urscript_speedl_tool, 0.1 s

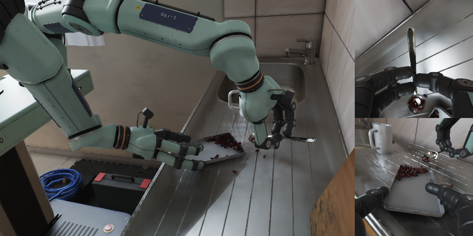R -10 442 656, 88 41 23, 29 -10 -95, 85, tips 0 -60 176, 15 31 176, -15 65 178. L 214 402 608, 44 89 13, -59 40 -70, 0, tips 0 11 159, 15 -11 161, -15 -8 160. Camera 469, -5 47 88, 99 11 0

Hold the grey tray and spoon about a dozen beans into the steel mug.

speedl(in_tool([0.014, 0.014, 0.028, -0.28, -0.01, 0.12]), a=5) # right
rq_move(136) # right
set_thumb([0.000, 0.000, 0.000]) # right
set_index([0.000, 0.000, 0.000]) # right
set_middle([0.000, 0.000, 0.000]) # right
speedl(in_tool([0.048, 0.014, 0.000, 0.17, 0.35, 0.16]), a=5) # left
rq_move(255) # left
set_thumb([0.000, 0.000, 0.000]) # left
set_index([0.000, 0.000, 0.000]) # left
set_middle([0.000, 0.000, 0.000]) # left
